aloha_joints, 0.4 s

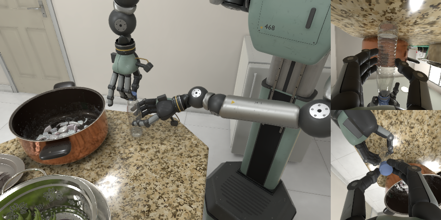R joints 111 42 -112 90 -82 15 120, 580 -294 192, 2 0 -100, 96 28 2, 22, tips 0 -20 144, 23 11 146, 0 20 146, -23 78 145. L joints 54 2 -96 83 16 -41 -29, 572 -284 85, 69 -64 -34, 68 73 0, 37, tips 0 29 145, 23 -24 146, 0 -26 146, -23 -26 146. Torso joints 821. Camera 960 270 610, -56 -58 -59, -71 70 -2
[0.947, 0.028, -1.683, 1.451, 0.271, -0.717, -0.508, 0.29, 0.000, 0.029, 0.145, 0.023, -0.024, 0.146, 0.000, -0.026, 0.146, -0.023, -0.026, 0.146, 1.944, 0.740, -1.946, 1.566, -1.439, 0.256, 2.086, 0.18, 0.000, -0.020, 0.144, 0.023, 0.011, 0.146, 0.000, 0.020, 0.146, -0.023, 0.078, 0.145, 0.821]

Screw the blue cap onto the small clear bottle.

[0.946, 0.023, -1.686, 1.449, 0.283, -0.728, -0.511, 0.17, 0.000, 0.009, 0.138, 0.023, -0.016, 0.144, 0.000, -0.017, 0.144, -0.023, -0.016, 0.144, 1.942, 0.738, -1.947, 1.564, -1.440, 0.255, 2.097, 0.06, 0.000, 0.008, 0.131, 0.023, -0.006, 0.138, 0.000, -0.005, 0.136, -0.023, 0.078, 0.145, 0.821]
